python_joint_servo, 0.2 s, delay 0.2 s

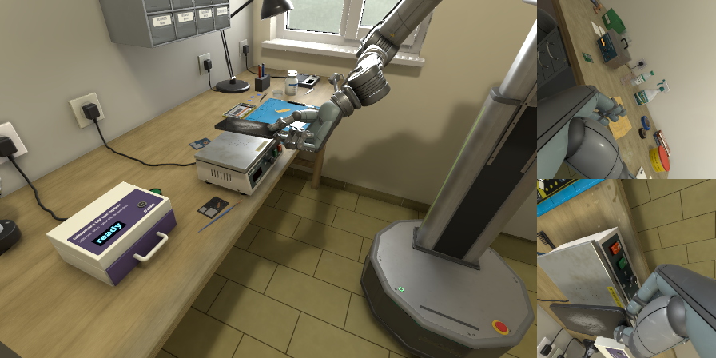R joints -24 31 119 -19 -68 -111, 365 -634 143, 60 -80 0, 0 0 -100, 0, tips 19 44 147, 20 63 149, 8 53 75, -12 51 66, -26 50 61. L joints -5 14 109 3 -24 113, 630 332 224, 82 -57 -3, -54 -80 27, 114, tips 18 13 147, 25 -124 148, 5 -124 149, -15 -125 145, -33 -123 122. Torso joints 847. Camera 920 -393 456, -73 -33 -60, -43 90 2
right.servo_j([-0.420, 0.533, 2.083, -0.331, -1.192, -1.932])
right.gripper.move(0.000)
right.move_thumb(0.019, 0.044, 0.147)
right.move_index(0.020, 0.063, 0.149)
right.move_middle(0.008, 0.053, 0.075)
right.move_ring(-0.012, 0.051, 0.066)
right.move_little(-0.026, 0.050, 0.061)
left.servo_j([-0.092, 0.246, 1.898, 0.056, -0.425, 1.975])
left.gripper.move(0.114)
left.move_thumb(0.018, 0.013, 0.147)
left.move_index(0.025, -0.124, 0.148)
left.move_middle(0.005, -0.124, 0.149)
left.move_ring(-0.015, -0.125, 0.145)
left.move_little(-0.033, -0.123, 0.122)
torso.move(0.847)

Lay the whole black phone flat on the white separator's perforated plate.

right.servo_j([-0.435, 0.538, 2.088, -0.338, -1.187, -1.921])
right.move_thumb(0.022, 0.080, 0.129)
right.move_index(0.028, 0.025, 0.127)
right.move_ring(-0.012, 0.052, 0.066)
right.move_little(-0.025, 0.049, 0.061)
